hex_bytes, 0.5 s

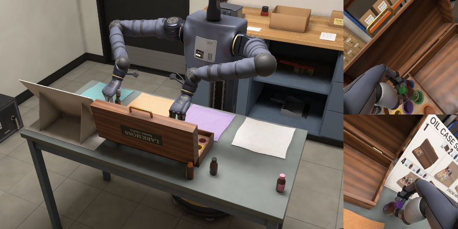R -307 1003 1584, 0 100 0, -58 0 -82, 12, tips 15 32 124, 24 60 126, 6 60 125, -10 43 56, -22 42 51. L 10 942 1342, 0 100 0, 61 0 80, 12, tips 15 -32 125, 24 -59 126, 6 -59 125, -10 -43 56, -22 -42 51. Base. Camera 1885, -1 56 83, 100 1 0

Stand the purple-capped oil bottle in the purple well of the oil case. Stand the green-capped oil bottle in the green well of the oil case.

800800800800800800FF980080080080080080080080080080080080080080080080480B852800800800FFF8008008007F68157F4800800800800800800800800800800800800
